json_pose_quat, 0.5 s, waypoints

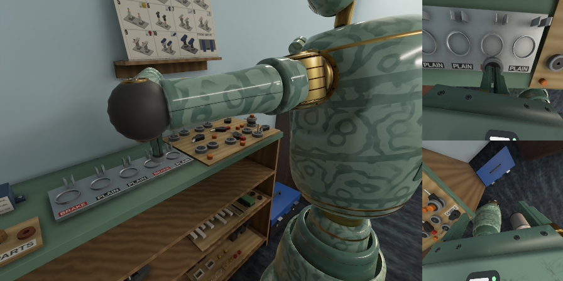R 410 -377 177, 0 0 -100, -38 -93 0, 110. L 453 402 84, 6 -1 -100, -17 -99 0, 7. Base. Camera -105 662 371, 69 -61 -40, -67 -74 -2
{"right": {"position": [0.410, -0.377, 0.177], "rotation": [0.001, -0.981, 0.192, 0.002], "gripper": 0.110}, "left": {"position": [0.453, 0.402, 0.084], "rotation": [0.002, 0.996, -0.084, 0.031], "gripper": 0.007}, "base": [0.000, 0.000, 0.000]}

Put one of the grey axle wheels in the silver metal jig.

{"right": {"position": [0.409, -0.377, 0.178]}, "left": {"position": [0.481, 0.527, 0.082], "rotation": [0.002, 0.995, -0.084, 0.054], "gripper": 0.000}}
